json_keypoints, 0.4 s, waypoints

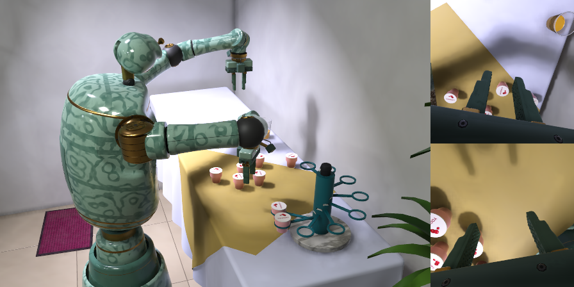R 490 -51 110, -1 -1 -100, -60 -80 1, 66. L 595 382 306, 0 -1 -100, 100 -9 0, 30. Base. Camera -15 -1417 928, 24 87 -43, 96 -28 -2
{"right": {"points": [490.2, -50.3, 230.3, 515.5, -16.9, 109.8, 463.6, -85.8, 110.7]}, "left": {"points": [595.5, 383.3, 425.7, 620.5, 380.2, 305.7, 570.5, 384.6, 305.7]}, "base": [0.0, 0.0, 0.000]}

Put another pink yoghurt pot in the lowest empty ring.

{"right": {"points": [485.3, 55.1, 210.3, 510.8, 89.1, 90.0, 458.9, 20.2, 90.5]}, "left": {"points": [595.3, 383.2, 425.9, 620.3, 380.0, 305.9, 570.2, 384.4, 305.9]}, "base": [-0.1, 0.0, 0.000]}
